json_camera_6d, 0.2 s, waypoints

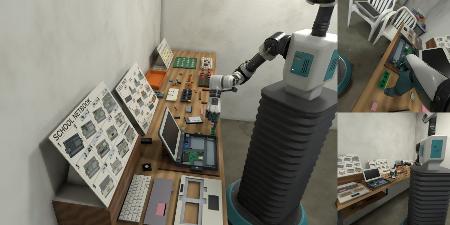R 249 55 1411, -4 87 50, -15 49 -86, 51, tips 15 1 124, 15 92 125, 6 43 74, -10 40 66, -21 39 60. Base. Camera 810, 3 -87 -50
{"arm": {"position": [0.249, 0.055, 1.411], "rotation": [0.987, 0.112, -0.113, -0.154, 0.488, -0.859], "gripper": 0.051, "thumb": [0.015, 0.001, 0.124], "index": [0.015, 0.092, 0.125], "middle": [0.006, 0.043, 0.074], "ring": [-0.010, 0.040, 0.066], "little": [-0.021, 0.039, 0.060]}, "base": [0.000, 0.000, 0.000]}

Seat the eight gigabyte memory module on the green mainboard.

{"arm": {"position": [0.252, 0.063, 1.419], "rotation": [0.987, 0.118, -0.110, -0.154, 0.486, -0.860], "gripper": 0.050, "thumb": [0.015, 0.001, 0.124], "index": [0.015, 0.092, 0.125], "middle": [0.006, 0.043, 0.073], "ring": [-0.010, 0.040, 0.066], "little": [-0.021, 0.039, 0.060]}, "base": [0.000, 0.000, 0.000]}
